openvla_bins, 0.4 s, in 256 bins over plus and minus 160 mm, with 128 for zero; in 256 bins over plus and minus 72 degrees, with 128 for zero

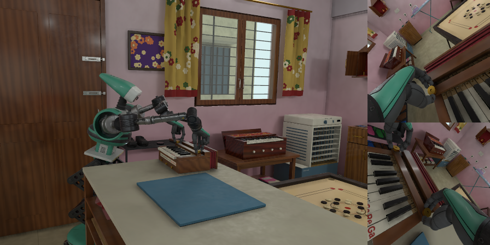R 76 144 1545, -2 99 14, 51 -10 85, 20, tips 15 29 125, 24 64 126, 6 64 126, -10 40 66, -22 40 59. L -35 105 1790, 0 99 12, -88 6 -47, 21, tips 13 -28 125, 24 -64 125, 6 -64 125, -10 -40 66, -22 -39 59. Base. Camera 466, 2 -99 -13

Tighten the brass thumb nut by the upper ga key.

128 128 129 127 175 134 8 129 138 124 127 125 127 128 125 126 128 128 126 129 128 126 129 128 127 128 173 134 12 128 127 127 128 131 128 128 132 128 128 128 128 128 128 128 128 128 128
